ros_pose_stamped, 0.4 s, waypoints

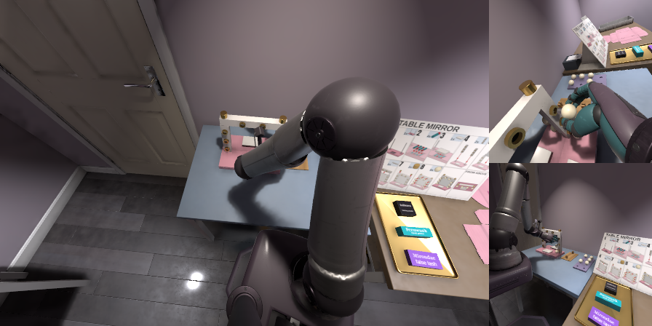R 467 210 176, 79 21 -57, 26 -97 0, 24, tips 15 28 124, 23 68 125, 6 66 125, -10 42 56, -22 42 51. Base. Camera 6 180 745, 49 19 -85, 36 -93 0
pose: {position: {x: 0.4673, y: 0.2100, z: 0.1756}, orientation: {x: -0.879, y: -0.115, z: -0.459, w: 0.059}}
gripper: {position: 0.0242}
thumb: {thumb_x: 0.0153, thumb_y: 0.0278, thumb_z: 0.1239}
index: {index_x: 0.0230, index_y: 0.0679, index_z: 0.1249}
middle: {middle_x: 0.0055, middle_y: 0.0660, middle_z: 0.1249}
ring: {ring_x: -0.0101, ring_y: 0.0422, ring_z: 0.0562}
little: {little_x: -0.0217, little_y: 0.0416, little_z: 0.0513}
base: {forward: 0.0000, left: 0.0000, turn_left: 0.000}

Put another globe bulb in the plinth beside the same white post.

pose: {position: {x: 0.4745, y: 0.2121, z: 0.1740}, orientation: {x: -0.879, y: -0.115, z: -0.459, w: 0.059}}
gripper: {position: 0.0092}
thumb: {thumb_x: 0.0165, thumb_y: 0.0518, thumb_z: 0.1159}
index: {index_x: 0.0222, index_y: 0.0558, index_z: 0.1214}
middle: {middle_x: 0.0054, middle_y: 0.0544, middle_z: 0.1203}
ring: {ring_x: -0.0106, ring_y: 0.0418, ring_z: 0.0567}
little: {little_x: -0.0213, little_y: 0.0416, little_z: 0.0512}
base: {forward: 0.0001, left: 0.0001, turn_left: 0.000}
